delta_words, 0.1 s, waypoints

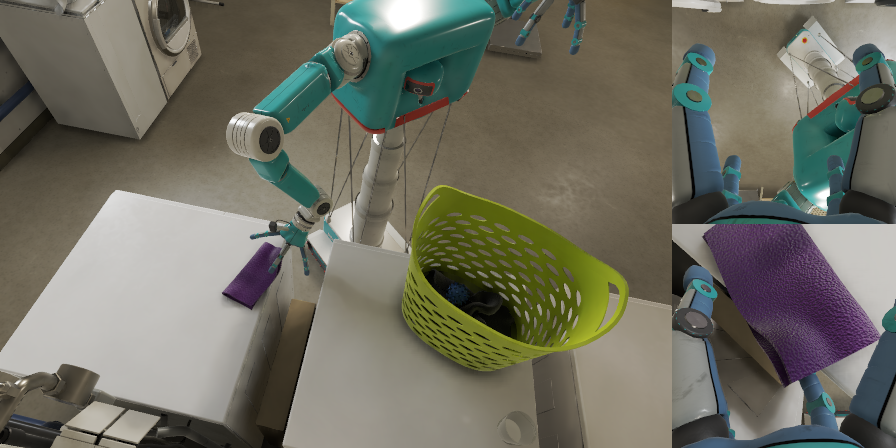R -106 1000 572, -49 76 -42, 16 56 82, 71, tips 0 -75 123, 97 0 107, 0 10 123, -92 0 112. L 449 397 775, 0 100 -1, -83 0 -55, 126, tips 0 73 123, 73 0 123, 0 -73 123, -73 0 123. Camera 1877, 5 82 57, 100 -6 0

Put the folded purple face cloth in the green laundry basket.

R left 10 tipaway 0 close 1t500501500i500500500m500500501r501500501 L right 0 tipaway 1
